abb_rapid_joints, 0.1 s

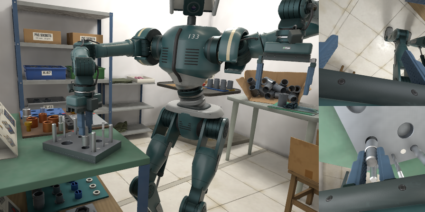R joints 83 24 -93 78 -95 82 -40, 530 -109 88, 0 1 -100, -100 -7 0, 19. L joints 29 115 -21 122 114 -88 21, 293 425 279, 0 0 -100, 0 -100 0, 110. Torso joints 381. Base. Camera 1037 505 361, -82 -53 -22, -55 83 5
T_ROB_R: MoveAbsJ [82.7,24.2,-93.2,77.5,-94.9,82.3,-40.4], vmax, fine, tool0;
T_ROB_R: g_MoveTo 18.9;
T_ROB_L: MoveAbsJ [29.5,114.6,-21.0,121.8,113.7,-87.6,20.7], vmax, fine, tool0;
T_ROB_L: g_MoveTo 110.0;
Set_torso [380.6];
Set_base [0.0,0.0,0.0];

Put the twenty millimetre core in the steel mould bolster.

T_ROB_R: MoveAbsJ [82.3,24.0,-93.6,77.3,-95.6,81.9,-40.2], vmax, fine, tool0;
T_ROB_R: g_MoveTo 0.1;
Set_base [-0.1,-0.1,0.0];
